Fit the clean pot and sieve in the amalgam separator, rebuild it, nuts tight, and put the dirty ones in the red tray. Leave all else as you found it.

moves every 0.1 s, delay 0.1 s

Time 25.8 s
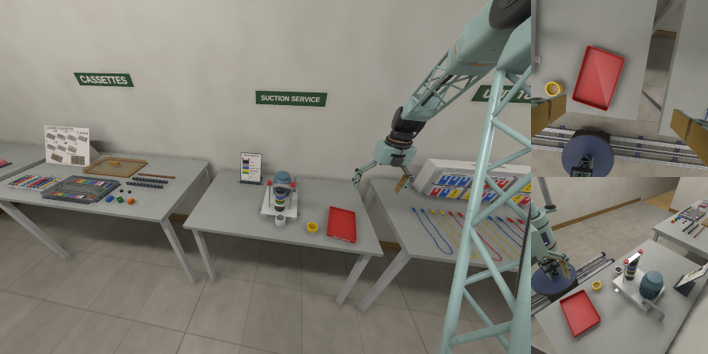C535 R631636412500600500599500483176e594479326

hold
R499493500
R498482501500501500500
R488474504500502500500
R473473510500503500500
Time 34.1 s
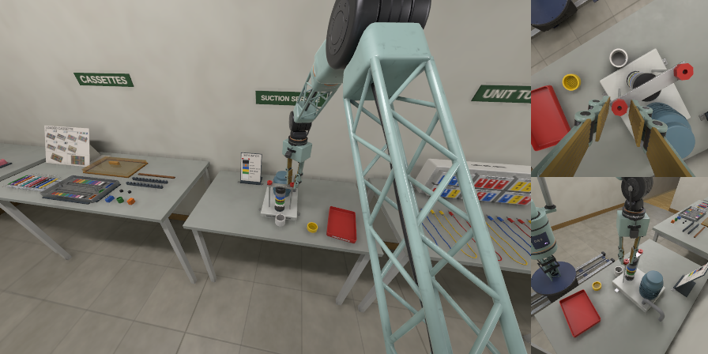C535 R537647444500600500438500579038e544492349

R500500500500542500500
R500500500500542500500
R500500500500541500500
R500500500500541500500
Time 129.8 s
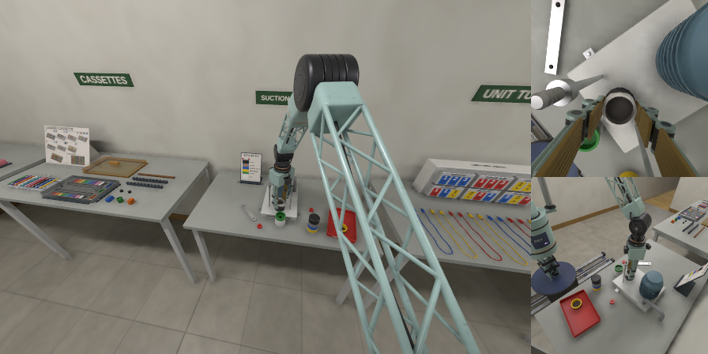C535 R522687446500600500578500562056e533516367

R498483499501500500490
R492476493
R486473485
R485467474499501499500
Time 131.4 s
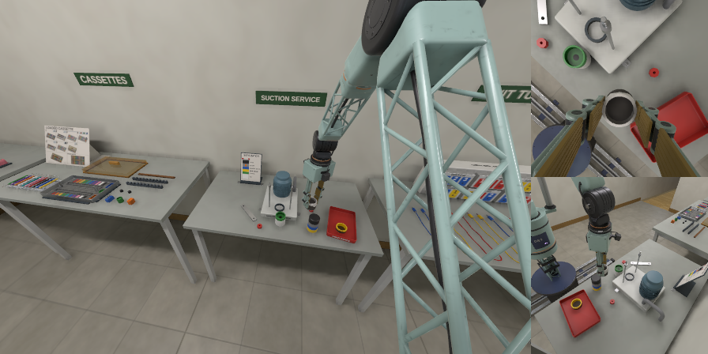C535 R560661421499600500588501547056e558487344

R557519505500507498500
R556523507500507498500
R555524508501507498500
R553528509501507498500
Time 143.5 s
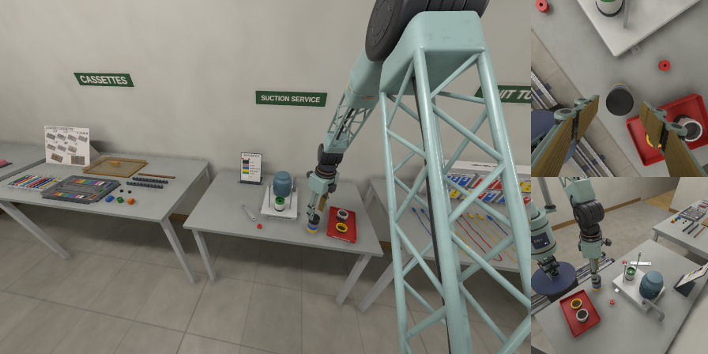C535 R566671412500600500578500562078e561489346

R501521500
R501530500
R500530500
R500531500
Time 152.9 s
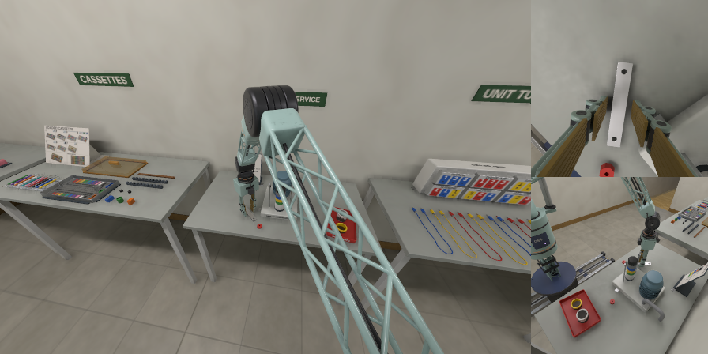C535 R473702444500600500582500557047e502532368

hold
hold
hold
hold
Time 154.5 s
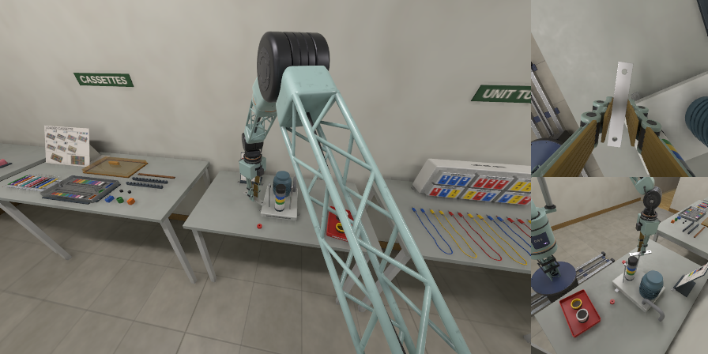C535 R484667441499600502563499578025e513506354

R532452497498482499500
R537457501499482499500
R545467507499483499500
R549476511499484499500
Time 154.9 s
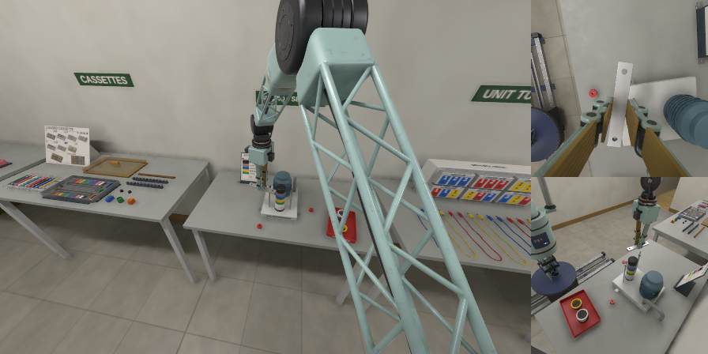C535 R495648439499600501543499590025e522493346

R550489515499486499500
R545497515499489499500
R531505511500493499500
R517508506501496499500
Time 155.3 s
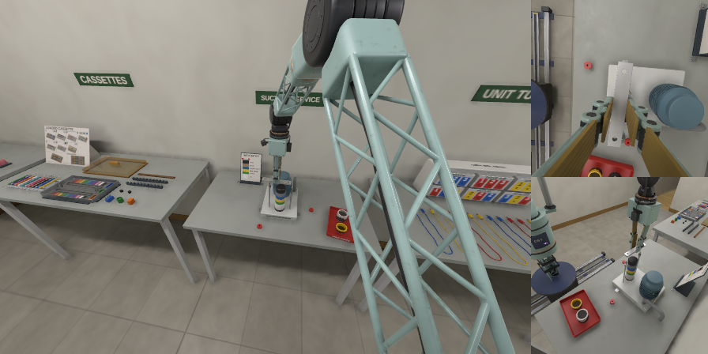C535 R517640445499600499520501598025e534492347

R506506503
hold
R499500500500500499500
hold
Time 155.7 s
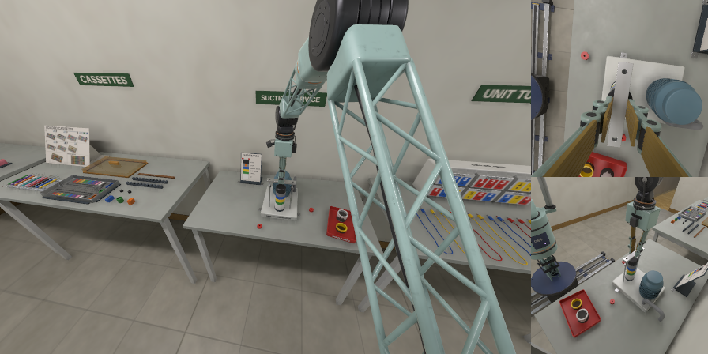C535 R522642446499600500517500599025e536493349

hold
R500502500
R500505500
R500507500
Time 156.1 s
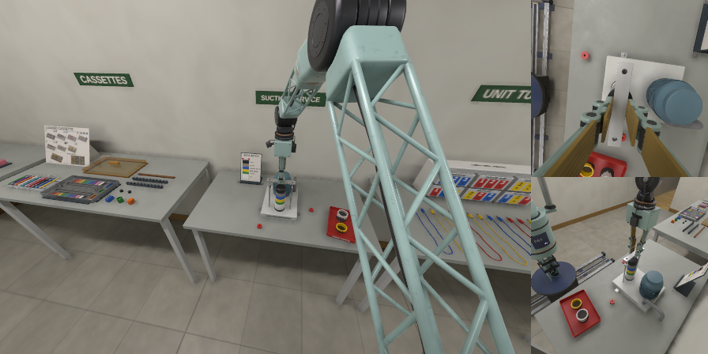C535 R522643447500600500517500599025e536493349

R500505500
R500505500
R500506500
R500508500
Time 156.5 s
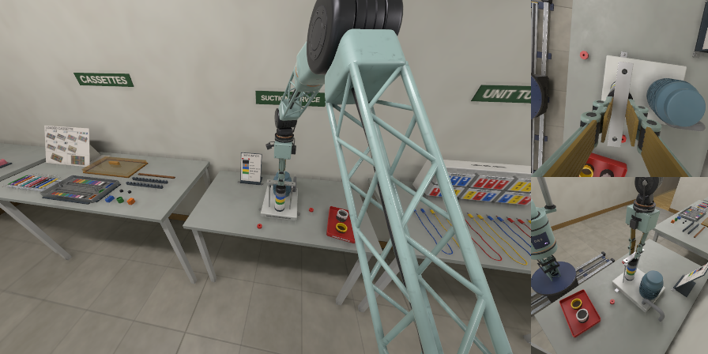C535 R522645447500600500517500599025e536495350

R500508499
R500509499
R500509500
R500506500
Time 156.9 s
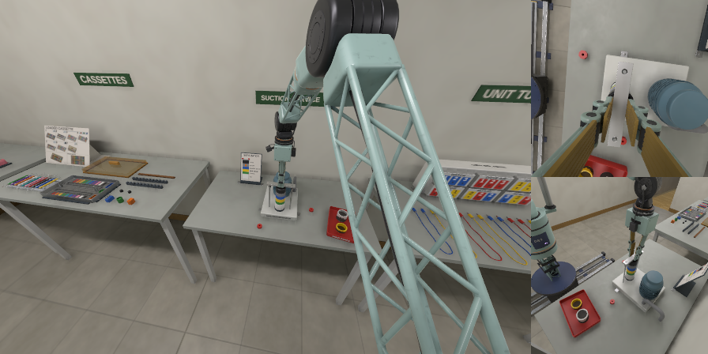C535 R522649446500600500517500599025e535496351

hold
hold
R500501500
R500501500500500500510
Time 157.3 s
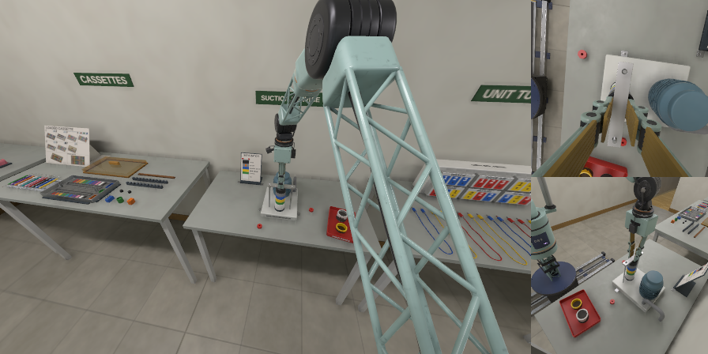C535 R522650446500600500517500599025e535497352

R500501500500500500506
hold
hold
R500498500500500500515
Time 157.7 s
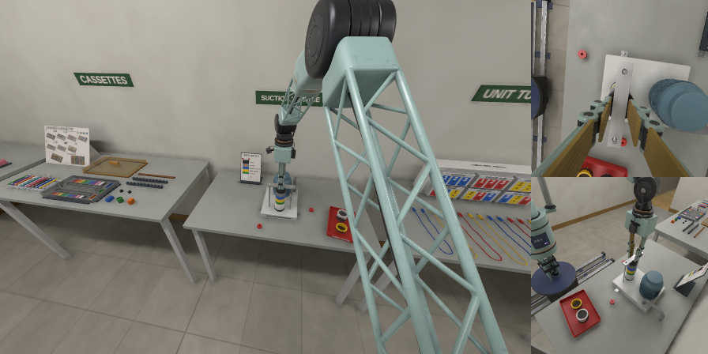C535 R522651446500600500517500599031e535497352

R501489500
R504480500500499500500
R516476498500496500500
R530480496500494500500
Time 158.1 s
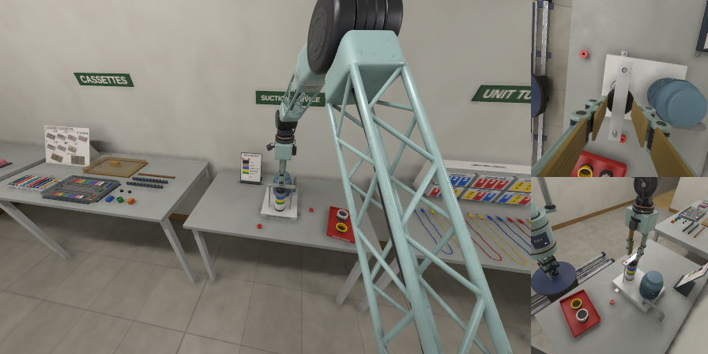C535 R523645446500600500515500599046e536495350

R543490494500492500500
R550501494500490500500
R551517497499489500500
R548527500499488500500
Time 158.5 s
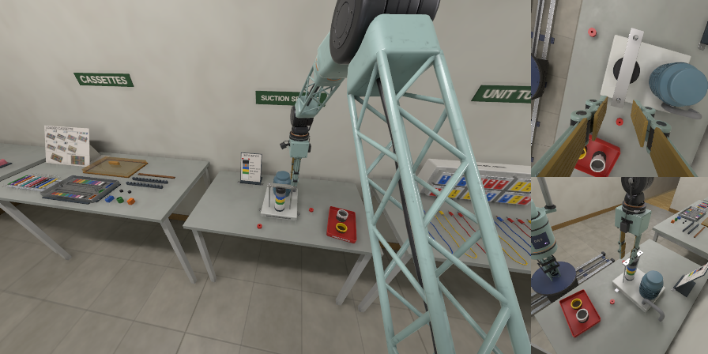C535 R541643444500600501502499600046e545490347

R542536504500488499500
R537541505500487499500
R533544506501487499500
R531547506501488499500
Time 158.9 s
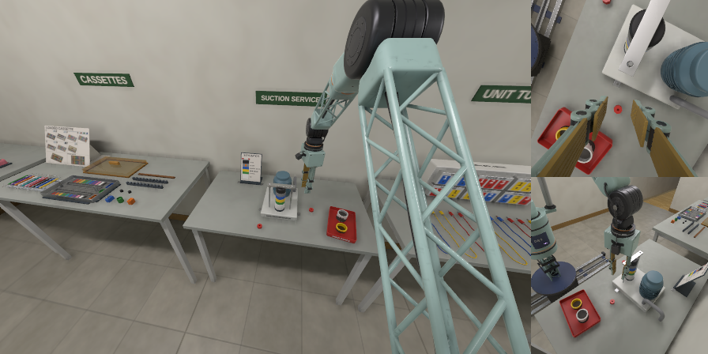C535 R557655445499600500486500599046e556497354

R528547505501489498500
R524549505501489498500
R518550504501490499500
R513548503501492499500
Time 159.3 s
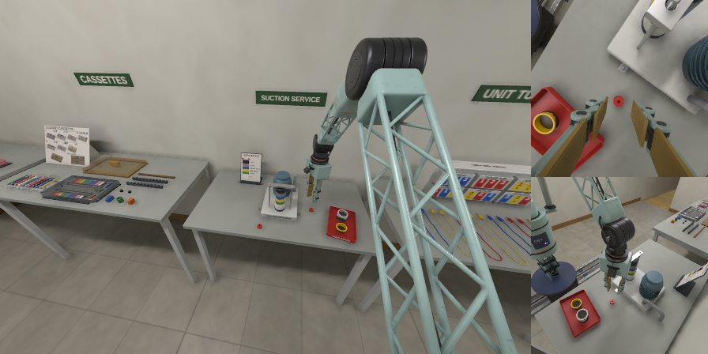C535 R570678447499600499467501595046e563510363

R507538502501494499500
R503526500502497499500
R501512500502499499500
hold
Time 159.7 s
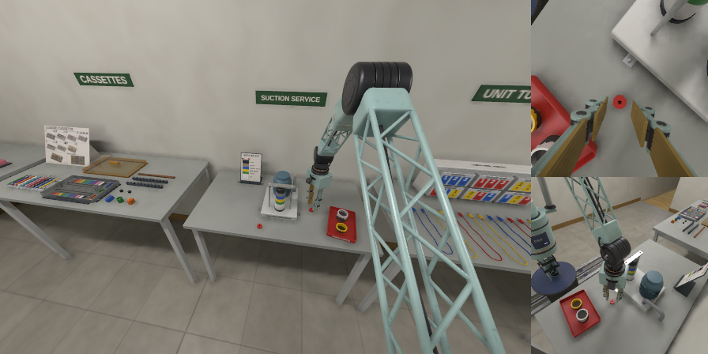C535 R573693448500600499460500592046e566520370

hold
hold
R499510500
R499520500
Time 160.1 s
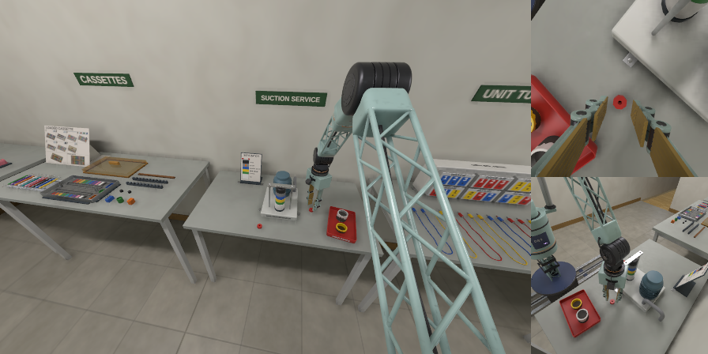C535 R573693448500600500460500592046e565520370

R500523501
R500516501
R500508500
hold
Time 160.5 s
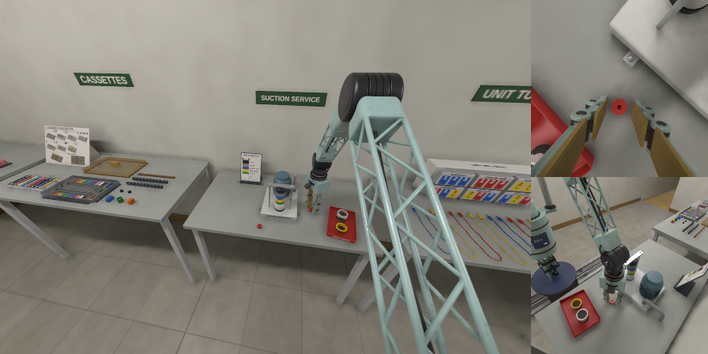C535 R572701448500600500460500592046e565526373

hold
R500500500500500500470
hold
R500500500
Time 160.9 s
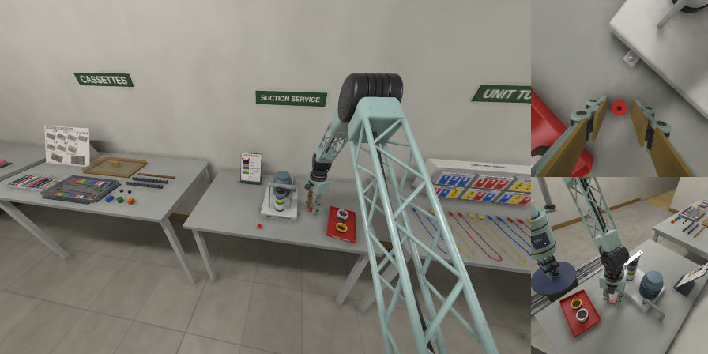C535 R572702448500600500460500592046e566526373

hold
hold
hold
R500498500
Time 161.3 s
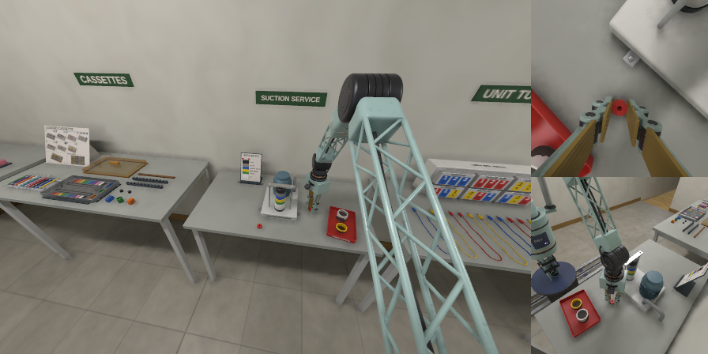C535 R572702448500600500460500592027e565526373

R500490500
R500481500500499500500
R500477500500498500500
R499477500500497500500
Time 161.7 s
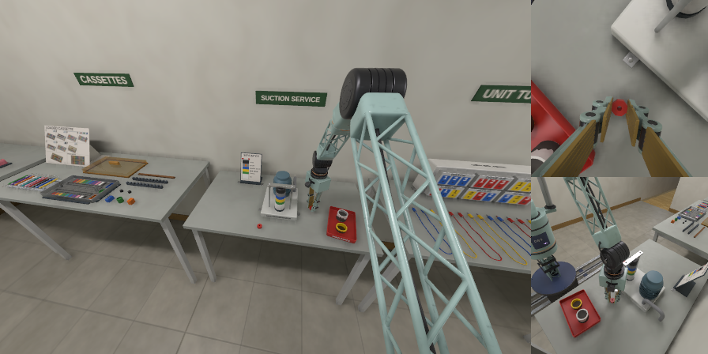C535 R572696448500600500460500591027e565523372

R497471500499495500500
R494462499499493500500
R490454499499491500500
R487450498499489500500
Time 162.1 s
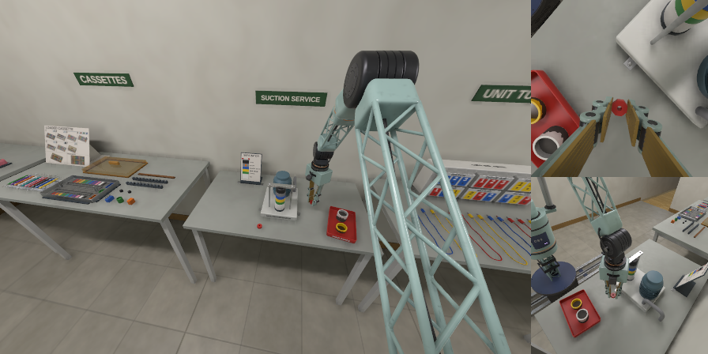C535 R571683448500600500452500588027e564515367

R484448498499488500500
R482449498499487500500
R478451498499487501500
R474454497499487501500
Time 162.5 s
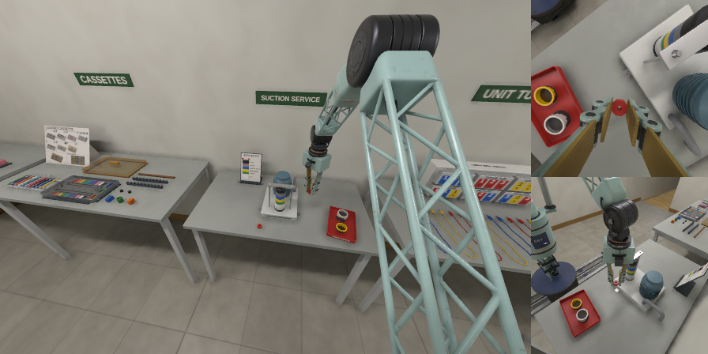C535 R564661447501600501437500578027e560502357

R468457496499488500500
R464462496499489500500
R459472496499490500500
R458483495499491501500
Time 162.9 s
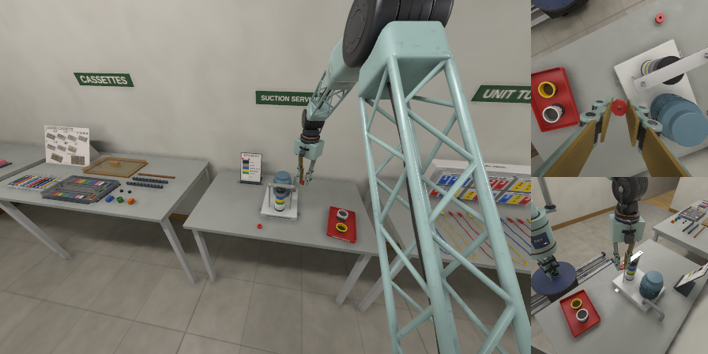C535 R550644445501600501425500566027e552492349

R466496496499494501500
R478503497499496501500
R490505499
hold
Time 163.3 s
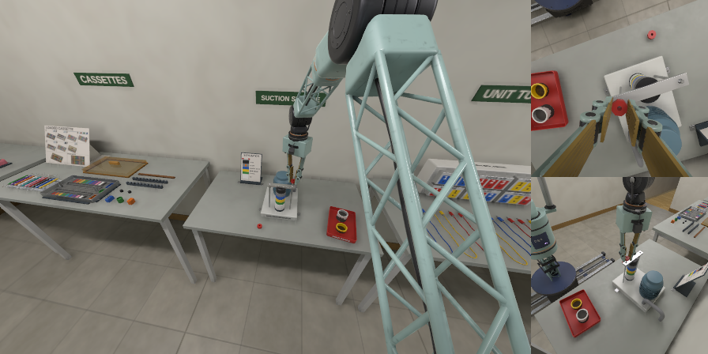C535 R538642444501600500419501559027e544490347

hold
hold
R500503500
R500506500
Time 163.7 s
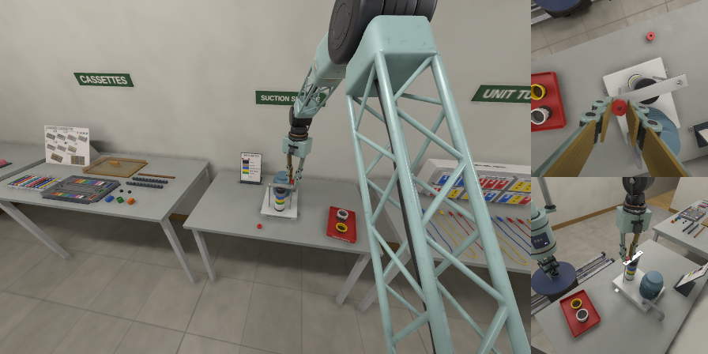C535 R537642444500600500419500559027e544491347

R500507500
R500506500
R500506500
R500506500
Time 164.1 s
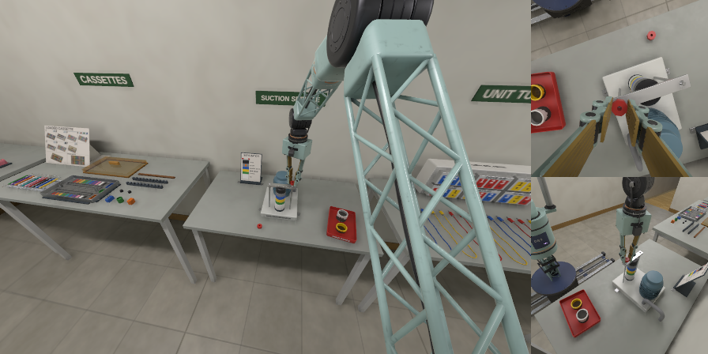C535 R537644444500600500419500559027e544492348

R500505500
R500504500
R500503500
hold
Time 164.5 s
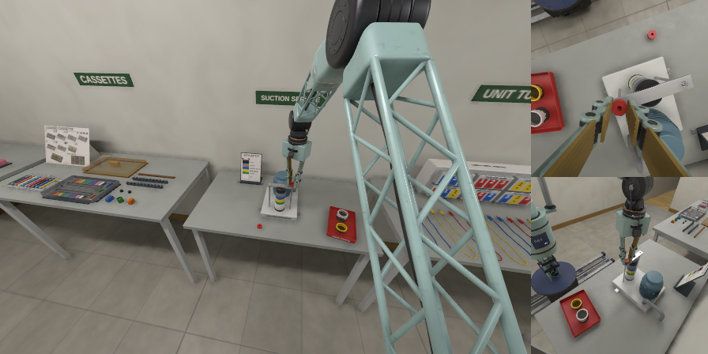C535 R537647444500600500419500559027e544492349

hold
R500502500500517500500
R500502500500534500500
R500502500500542500500
R500502500500542500500
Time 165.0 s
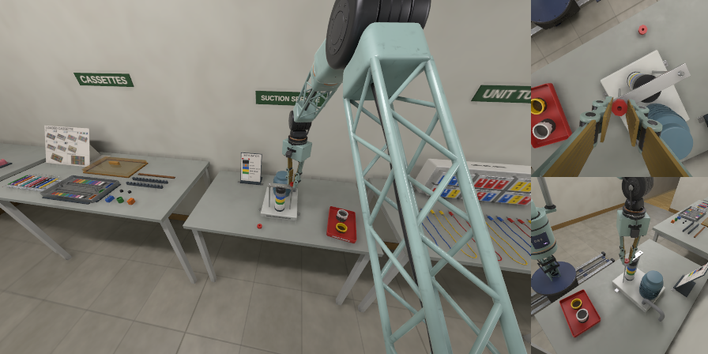C535 R537647444500600500430500572027e544492349

R500502500500542500500
R500501500500542500500
R500501500500543500500
R500501500500543500500
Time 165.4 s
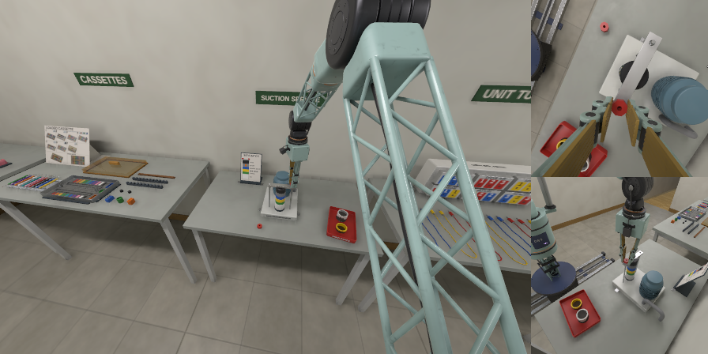C535 R537647444500600500491500600027e544492349

R500501500500542500500
R500501500500541500500
R500501500500541500500
R500501500500542500500
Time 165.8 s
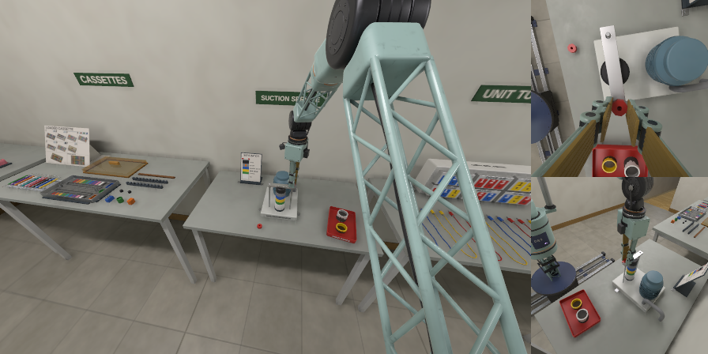C535 R537647444500600500551500586027e544492349

R500501500500542500500
R500501500500542500500
R500501500500542500500
R500501500500541500500
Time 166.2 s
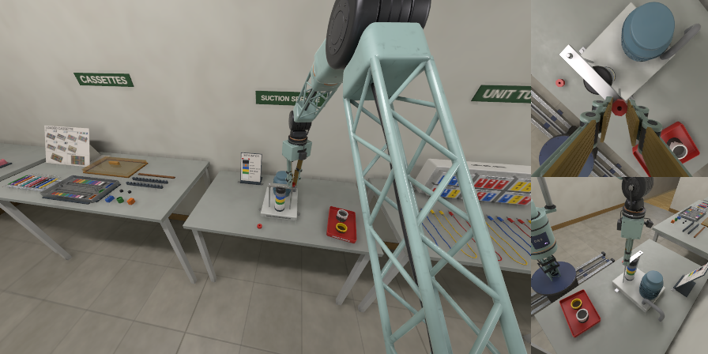C535 R537647444500600500591500540027e544492349

R500501500500541500500
R500501500500542500500
R500501500500542500500
R500501500500541500500
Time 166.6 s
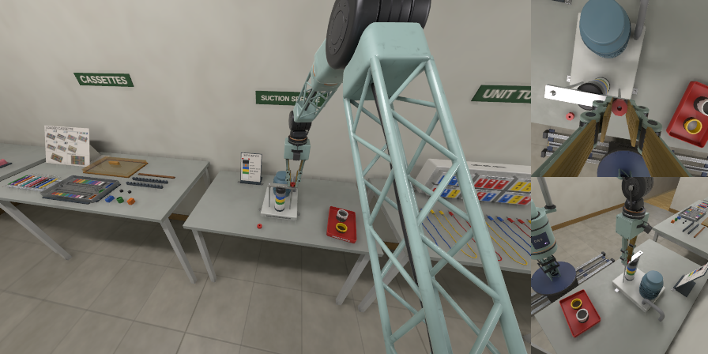C535 R537647444500600500598500480027e544492349

R500501500500541500500
R500500500500542500500
R500500500500542500500
R500500500500541500500
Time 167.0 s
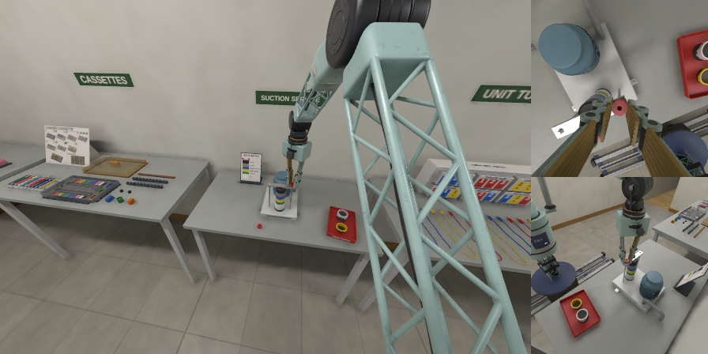C535 R537647444500600500569500427027e544492349

R500500500500541500500
R500500500500541500500
R500500500500541500500
R500500500500541500500
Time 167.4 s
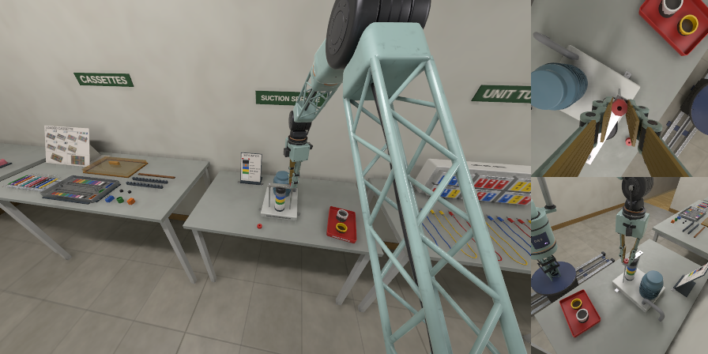C535 R537647444500600500522500402027e544492349

R500500500500542500500
R500500500500540500500
R500500500500530500500
R500500500500519500511
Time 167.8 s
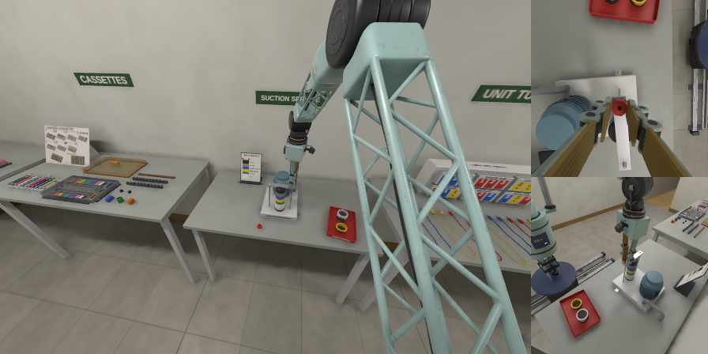C535 R537647444500600500456500410027e544492349

R500500500500509500500
R500500500500503500500
hold
hold
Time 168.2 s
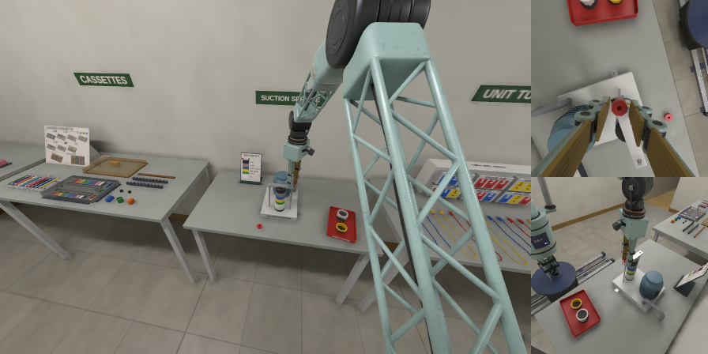C535 R537647444500600500440500420038e544492349

hold
R500500500500483500500
R500500500500465500500
R500500500500458500500
R500500500500458500500
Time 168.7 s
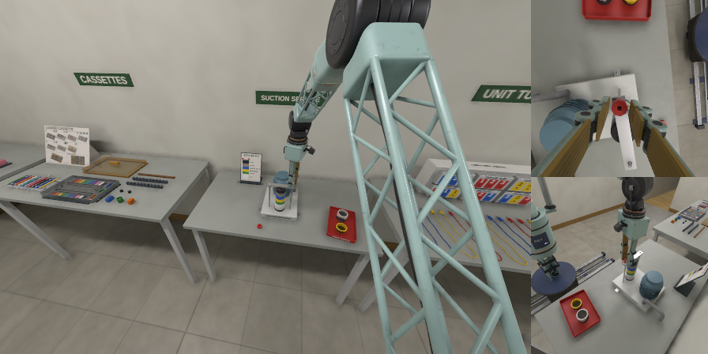C535 R537647444500600500462500408038e544492349

R500500500500458500500
R500500500500458500500
R500500500500458500500
R500500500500458500500
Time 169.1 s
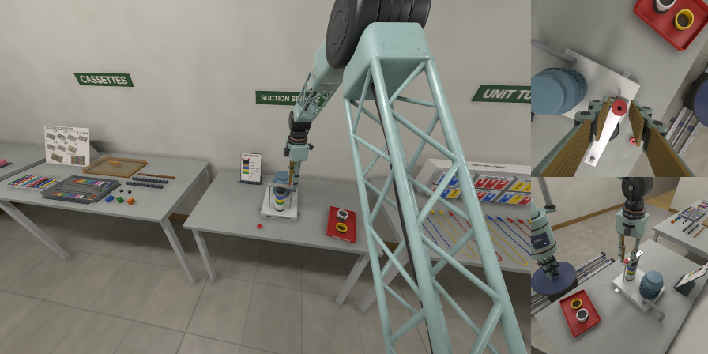C535 R537647444500600500523500403038e544492349

R500500500500458500500
R500500500500458500500
R500500500500459500500
R500500500500459500500
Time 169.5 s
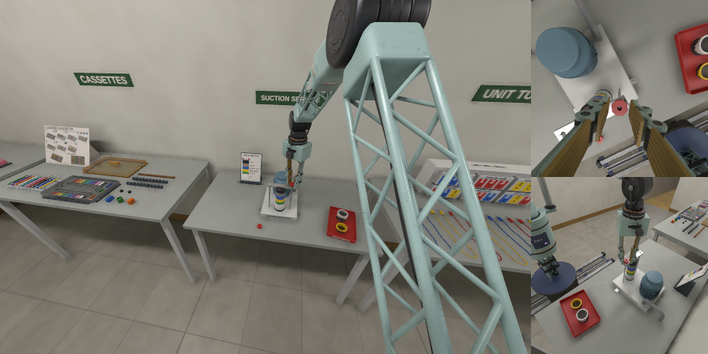C535 R537647444500600500575500434038e544492349

R500500500500458500500
R500500500500458500500
R500500500500458500500
R500500500500458500500
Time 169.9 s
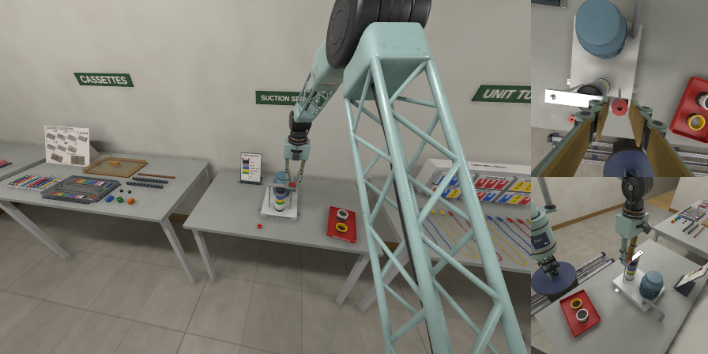C535 R537647444500600500599500490038e544492349

R500500500500458500500
R500500500500458500500
R500500500500458500500
R500500500500458500500
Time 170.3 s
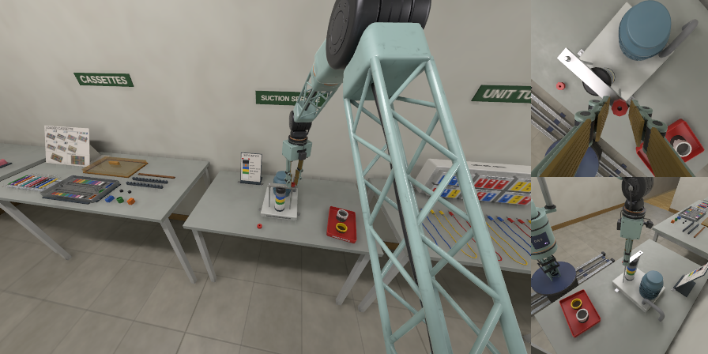C535 R537647444500600500587500550038e544492349

R500500500500459500500
R500500500500459500500
R500500500500458500500
R500500500501458500500
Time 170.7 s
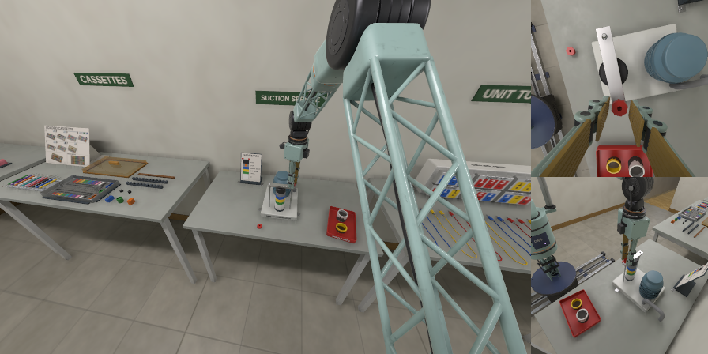C535 R537647444500600500542500591038e544493349

R500500500501458500500
R500500500500458500500
R500500500500458500500
R500500500500459500500
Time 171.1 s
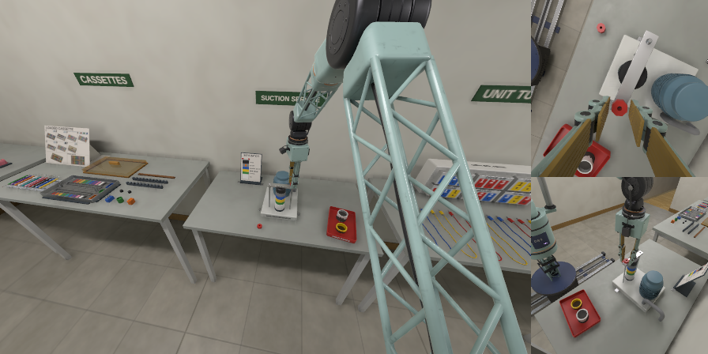C535 R537647444500600500489500599038e544492349

R500499500500459500500
R500500501500460500500
R500501500500469500500
R500500499500481500500
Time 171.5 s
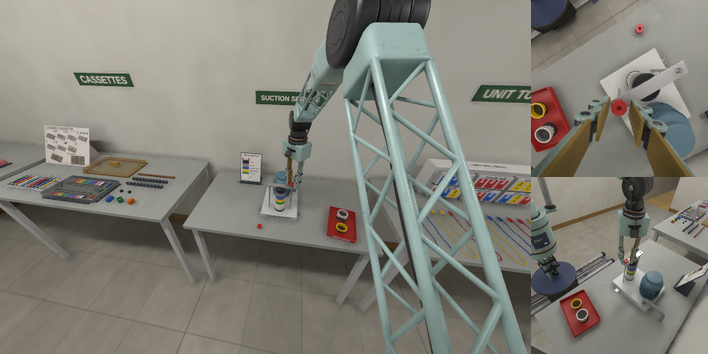C535 R537647444500600500434500575038e544492349

R500500500500492500500
hold
hold
R500500500500500500478
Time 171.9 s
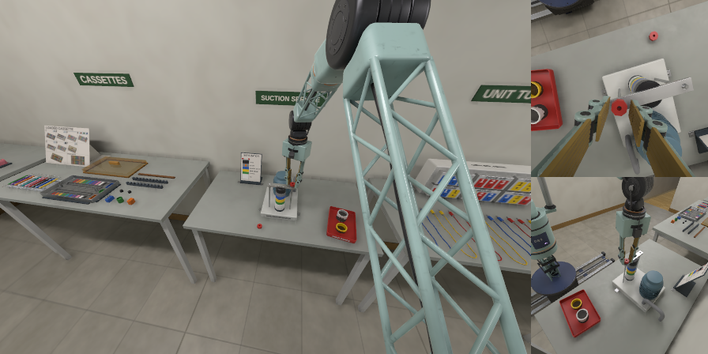C535 R537647444500600500417500556038e544492349

hold
hold
hold
R500500500
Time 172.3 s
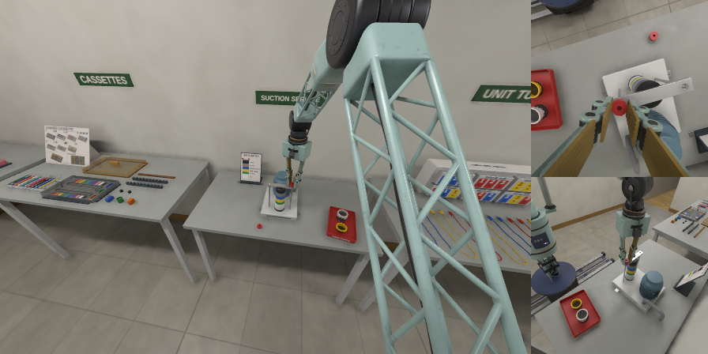C535 R537647444500600500417500556027e544492349

hold
R500500500500503500500
R500500500500517500500
R500500500500533500500
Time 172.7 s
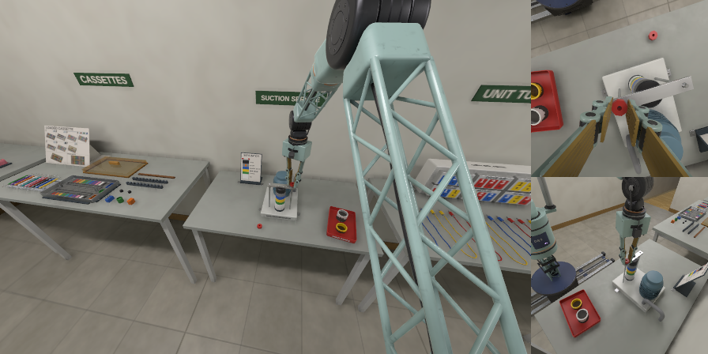C535 R537647444500600500420500560027e544492349

R500500500500541500500
R500500500500541500500
R500500500500541500500
R500500500500542500500
